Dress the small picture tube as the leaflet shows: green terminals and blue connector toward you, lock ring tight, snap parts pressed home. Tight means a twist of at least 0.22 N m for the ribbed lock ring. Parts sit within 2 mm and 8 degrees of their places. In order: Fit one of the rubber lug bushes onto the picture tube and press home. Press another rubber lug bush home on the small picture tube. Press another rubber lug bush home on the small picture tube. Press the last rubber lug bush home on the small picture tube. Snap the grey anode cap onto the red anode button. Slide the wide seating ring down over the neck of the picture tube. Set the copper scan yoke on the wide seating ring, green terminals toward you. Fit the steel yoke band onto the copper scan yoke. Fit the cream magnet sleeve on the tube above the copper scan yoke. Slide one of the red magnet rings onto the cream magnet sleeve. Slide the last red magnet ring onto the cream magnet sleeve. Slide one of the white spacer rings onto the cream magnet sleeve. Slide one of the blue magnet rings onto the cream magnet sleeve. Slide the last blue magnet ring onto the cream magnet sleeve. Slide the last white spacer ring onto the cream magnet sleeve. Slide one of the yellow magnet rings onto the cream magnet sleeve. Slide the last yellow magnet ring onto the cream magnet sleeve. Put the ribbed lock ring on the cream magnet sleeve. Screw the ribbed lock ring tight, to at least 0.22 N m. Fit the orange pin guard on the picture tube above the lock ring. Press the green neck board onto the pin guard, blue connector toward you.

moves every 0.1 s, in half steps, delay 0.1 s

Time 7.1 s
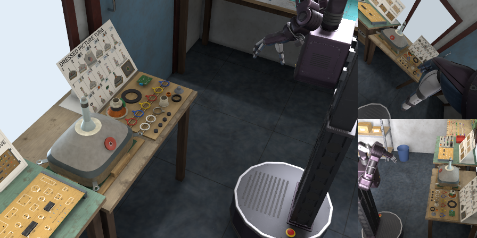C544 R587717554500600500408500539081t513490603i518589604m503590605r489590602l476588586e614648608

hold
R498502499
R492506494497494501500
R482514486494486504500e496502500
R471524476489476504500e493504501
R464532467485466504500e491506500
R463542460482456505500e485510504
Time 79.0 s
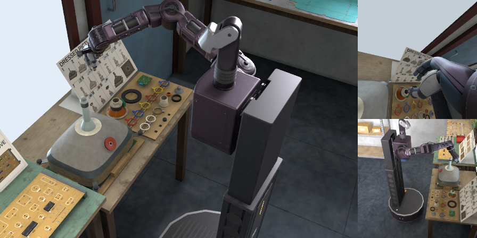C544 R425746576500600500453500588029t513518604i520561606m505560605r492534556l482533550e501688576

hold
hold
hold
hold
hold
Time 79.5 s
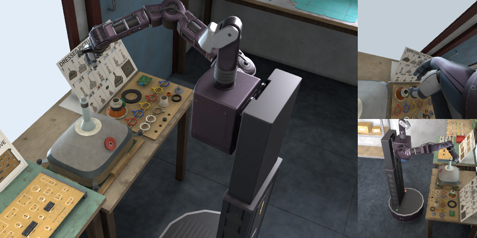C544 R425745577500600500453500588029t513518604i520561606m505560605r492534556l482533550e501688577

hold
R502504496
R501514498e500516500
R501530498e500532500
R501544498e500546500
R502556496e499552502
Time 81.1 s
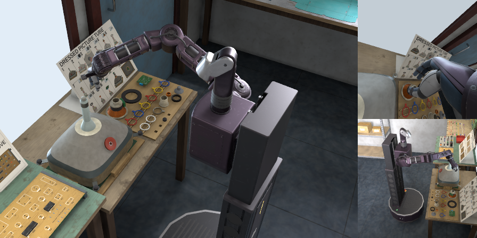C544 R426773577500600500453500588029t513518604i520561606m505560605r492534556l482533550e501715577

R502522496e501528498
hold
R499500497
hold
hold
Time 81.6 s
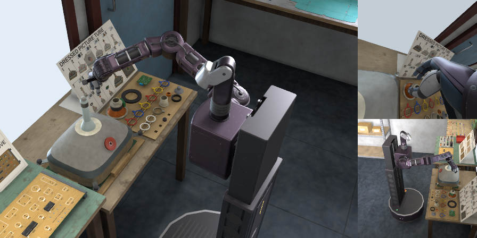C544 R426778577500600500453500588029t513518604i520561606m505560605r492534556l482533550e501721577

R501500498
R503500499
R513504501e509488504
R526512505500498500500e517480510
R544520509500490500500e534478526
R559530515500480500500
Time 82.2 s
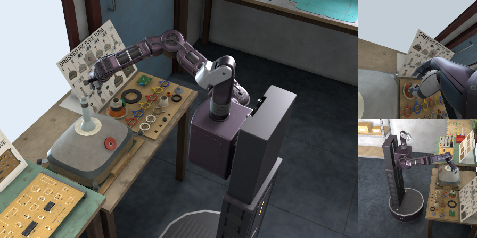C544 R427779578500600500452500588029t513518604i520561606m505560605r492534556l482533550e502719577

R576538521500472500500
R591548527500466500500e583514579
R600552527500464500500
R603556528500462500500e602540580
R602556526498462499500e610558577
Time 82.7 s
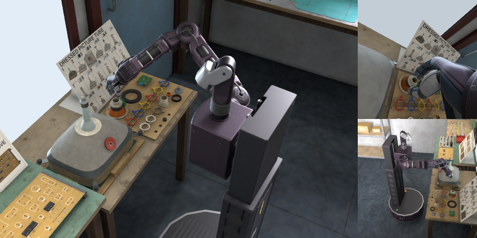C544 R446789583500600500434499575029t513518604i520561606m505560605r492534556l482533550e519719592

R602558526498460499500e618570570
R602560526500460500500e625576558
R602562526501460498500e630578542
R600566527501462498500e632576528
R597570528500462500500e628570513
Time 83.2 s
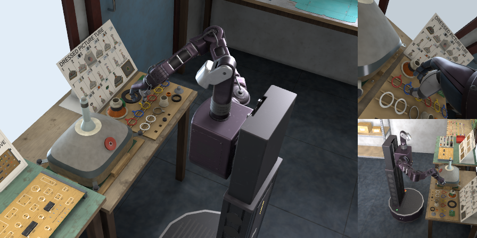C544 R472804591500600500412500547029t513518604i520561606m505560605r492534556l482533550e554739609

R592570525500462500500e620562501
R586574523500462500500e604554493
R571574518500466500500e577540488
R551568514500472500500e546526490
R529556509501482498500e519518496
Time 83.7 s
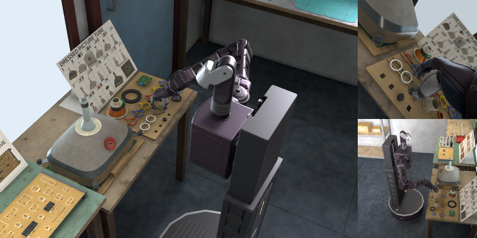C544 R491820596499600500402499521029t513518604i520561606m505560605r492534556l482533550e574749608

R515544505
R506524501
R503510499498500499500
hold
hold
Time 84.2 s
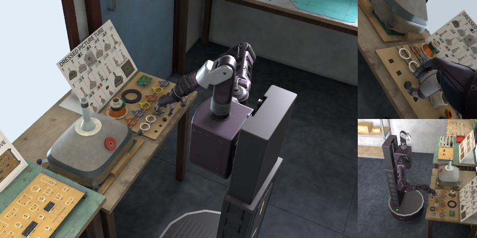C544 R496829597500600500401500513029t513518604i520561606m505560605r492534556l482533550e576752607

hold
R499516497
R497530497502498501500
R499534497
R499526497
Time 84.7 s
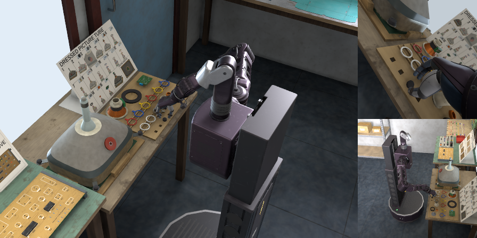C544 R495833597500600500401500512029t513518604i520561606m505560605r492534556l482533550e574754608

R499516497
R498510499
R500506500
hold
hold
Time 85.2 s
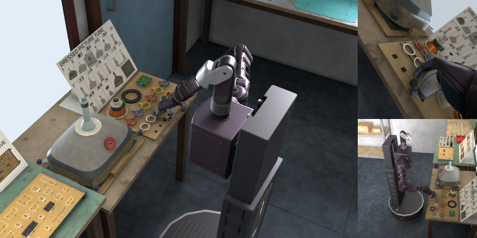C544 R495836597500600500401500512029t513518604i520561605m505560605r492534556l482533550e573755608

Rt500504500i500495500m500495500
hold
Rt500504500i500494500m500495500
Rt500504500i500494500m500495500
Rt500504500i500494500m500495500
Ri500493499m500495500
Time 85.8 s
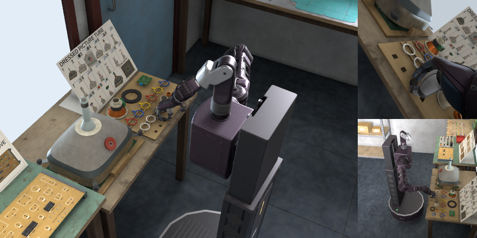C544 R495836597500600500401500512019t513523604i520555606m505553605r492534556l482533550e573755608

Rt500499500i500493499
Ri500493500m500500499
Rt500504499i500499500m500498499
Rt501510498i499499499m500497499r500500498l500500499
R503502499t501515496i499497498m500494498l501500498
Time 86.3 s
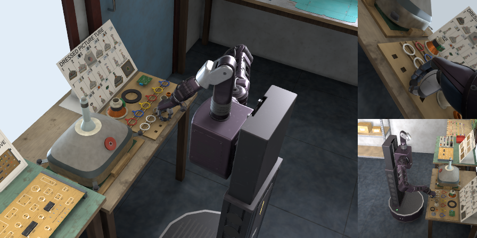C544 R495836597500600500401500512015t513522605i520549606m505551605r492534556l482533550e573755608

Rr500500497
Ri499494498m500493497l501500498
Rt501511497r500500498l501500498
Rr500500498
Rr500500498l500500498
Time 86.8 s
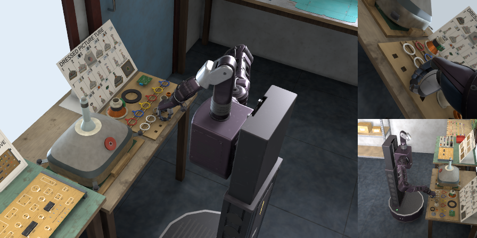C544 R496836597500600500401500512013t513525604i520550605m505551605r492534552l483533548e573755608

hold
Rr500500498l500500498
hold
hold
Rr500501498l500501498
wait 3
R499496497r499501499l500501500
R499490497
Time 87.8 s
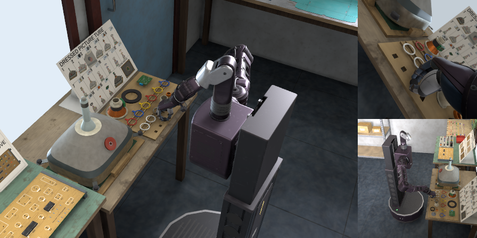C544 R496836597500600500401500512013t513525604i520550605m505551605r492534548l482534543e573755608

R498480499
R498472499
R492462499500502500500
R479452497
R458446497500504500500
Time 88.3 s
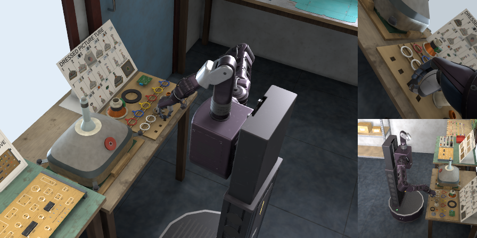C544 R495830597500600500401500513013t513525604i520550605m505551605r491535547l482535543e575752608

R432444496500504500500
R408448494500506500500
R391452493500506500500
R383460492500506500500
R379464492502506501500
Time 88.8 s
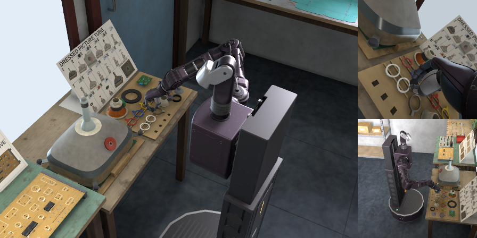C544 R476818597500600500401500517013t513525604i520550605m505551605r491535547l482535543e556748610

R378470494502508501500
R378474494502508501500
R378480494502508501500
R378484494502506501500
R378488494501506503500
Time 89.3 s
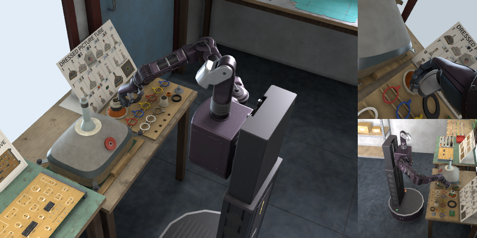C544 R447812596500600500403500522013t513525604i520550605m505551605r491535547l482535543e529747604

R378494494501506503500e392506443
R380502495501508503500e389518433
R384508495502508501500
R399520495502506501500
R421530496502504501500
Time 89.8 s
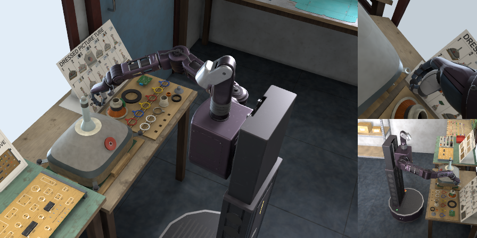C544 R421811595500600500404500527013t513525604i520550605m505551605r491535547l482535543e508750592

R451538498m499492496r500501499
R474538499
R490526502504502502500
R497512501
hold
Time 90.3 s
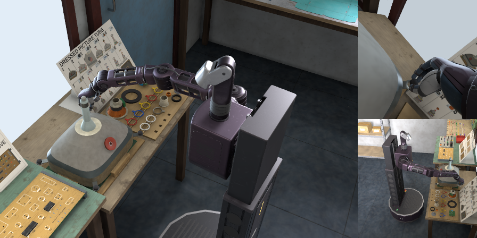C544 R409819594500600500404500529012t513525604i520550605m505550605r491536547l482535543e496760578

hold
hold
R501508498502500501500
R502516496504500502500
R500520496
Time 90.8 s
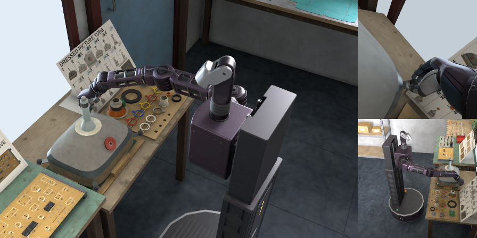C544 R409820594500600501404499530012t513525604i520550605m504550605r491536547l482535543e496760577

R501514498
R501510498502500501500
R501506498
hold
hold
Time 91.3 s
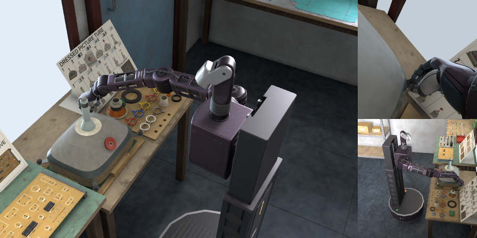C544 R409823594499600503404498529012t513525604i520550605m504550605r491536547l482535543e495762576

Rt499509498i499496499m500495498
Rt500503499i500499499m500498499
Rt500499500i500501500m500501500
Rt500497500i500503500m500503500
Rt500495500i500505500m500505500
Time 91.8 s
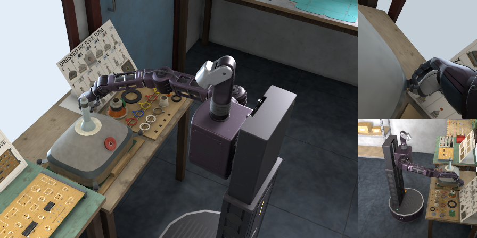C544 R409823594499600503404498529015t513523604i520551605m504552605r491536547l482535543e495762576

Rt500493500i500511500m500509500r500499503l500499501
Rt500496500i500508500l500498505
Rm501504500r500498506
Rr500499503l500499502
Rt500501500l501500501
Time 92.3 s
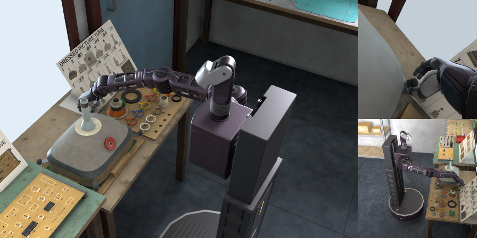C544 R409823594499600503404498529029t513518604i520560605m505560605r492534552l482533548e495762576

Rr500500502l501500501
Rl501500503
R501496498l500500501
R501488498r500500502l500500501
R501482498l500500501
R503480497
R507482494r500500501
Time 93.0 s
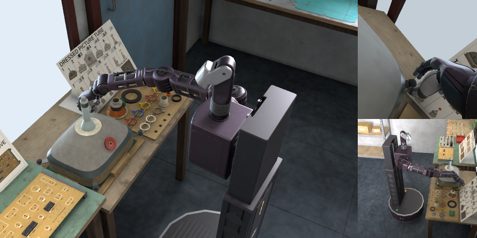C544 R409821594499600503404498529029t513519604i520560605m505560605r492534555l482533550e496761577

R514486493498500499500
R518490493496500498500
R523496493496500498500
R524502491496500498500
R517508492e516492514
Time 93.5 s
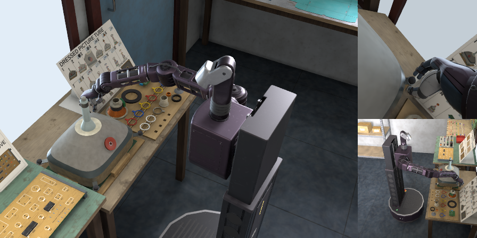C544 R412819593500600501404499530029t513519604i520560605m505560605r492534555l482533550e499758582

R509510495e503498503
R502512496
R499514497
R501518498
R502522496m500501501
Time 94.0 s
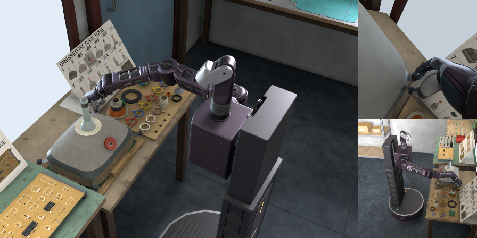C544 R414821593499600500404499530028t513519604i520559605m505559604r492534555l482533550e501758583

R503524497i500501501
R503526497499500497500m500502502
R503526497i500502501m500503502
R503524497
R503514497m500504502
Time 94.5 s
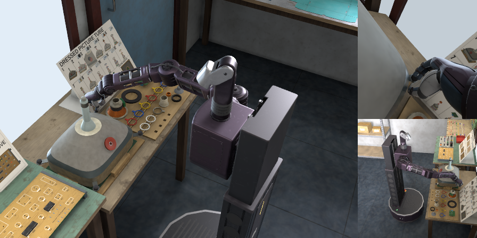C544 R414821593497600500405497530027t513519604i520559605m505558605r492534555l482533550e501759583

R503504497i500503501
R502494496m500504502
R501486498
R501486498m500504501
Ri500499500m500500499
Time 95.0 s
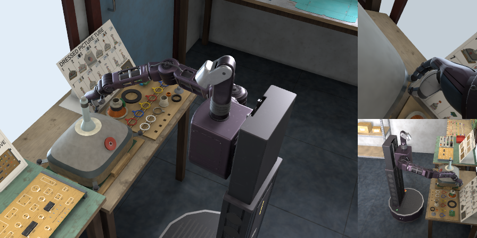C544 R414820593499600500404500530030t513519604i520561606m505562607r492534555l482533550e501758584

Rm500498499
hold
hold
R501486498
R503470499
R514452504500498500500
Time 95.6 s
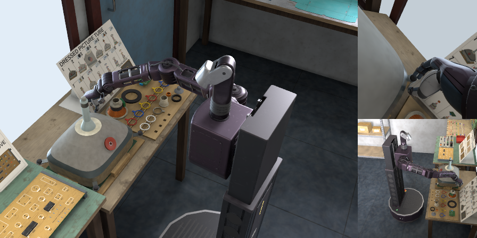C544 R414819593500600500404500530029t513519604i520560606m505561606r492534555l482533550e501757584

R529446513
R555450529500494500500e557458554
R579460544500492500500e577460563
R598474555500490500500e596472569
R606486558500490500500e601482562
